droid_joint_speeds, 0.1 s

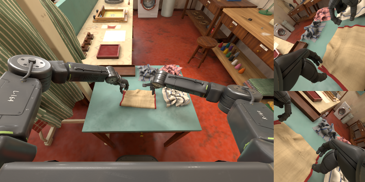R joints 62 33 -87 93 41 -68 69, 539 -104 859, -18 0 -98, 98 0 -18, 30, tips 12 18 104, 20 61 105, 5 60 105, -9 34 55, -18 33 50. L joints 86 26 -123 81 77 -32 38, 555 87 844, -22 3 -98, -85 49 21, 30, tips 13 -18 104, 20 -61 105, 5 -61 105, -8 -34 55, -18 -33 50. Torso joints 781. Base. Head 0 54. Camera 128 0 1440, 58 0 -82, 0 -100 0

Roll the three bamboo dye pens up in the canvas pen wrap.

[-0.04, 0.11, -0.04, 0.30, -0.40, -0.04, 0.28, 0.63, 0.000, 0.000, 0.000, 0.000, 0.000, 0.000, 0.000, 0.000, 0.000, 0.000, 0.000, 0.000, 0.000, 0.000, 0.000, -0.01, -0.01, 0.04, -0.07, 0.09, -0.03, -0.12, 0.62, 0.000, 0.000, 0.000, 0.000, 0.000, 0.000, 0.000, 0.000, 0.000, 0.000, 0.000, 0.000, 0.000, 0.000, 0.000, 0.000, 0.000, 0.000, 0.00, 0.00, 0.00]
